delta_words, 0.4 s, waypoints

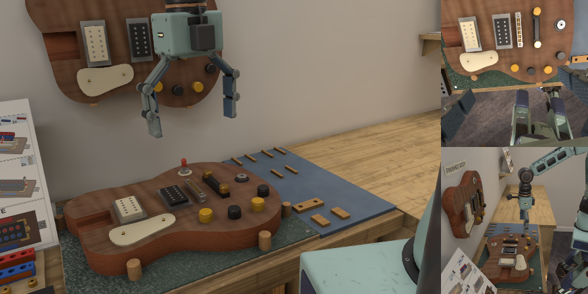R -52 181 577, 0 100 0, 80 0 60, 138. Base. Camera 412, -2 36 93, 100 5 0

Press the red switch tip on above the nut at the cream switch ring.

done
